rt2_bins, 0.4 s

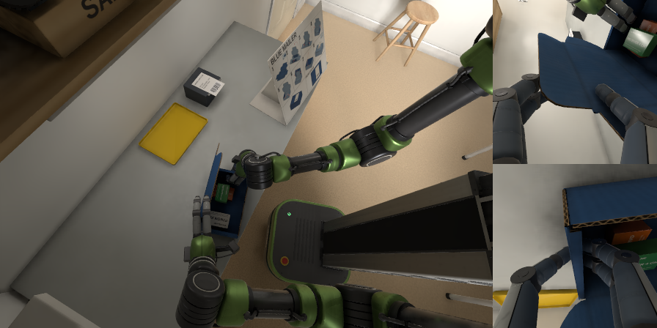R 521 -109 837, 35 6 -93, 1 100 7, 3, tips 0 -10 145, 12 10 146, -12 11 146. L 573 64 1014, 26 -92 -30, -5 30 -95, 53, tips 0 36 146, 12 -34 147, -12 -34 147. Base. Camera 492 170 1617, -2 -39 -92, -98 -17 9

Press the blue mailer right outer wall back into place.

0 128 128 128 128 128 128 255 128 128 128 128 128 128 128 128 128 122 127 123 142 82 103 150 128 128 128 128 128 128 128 128 128 128 128 128
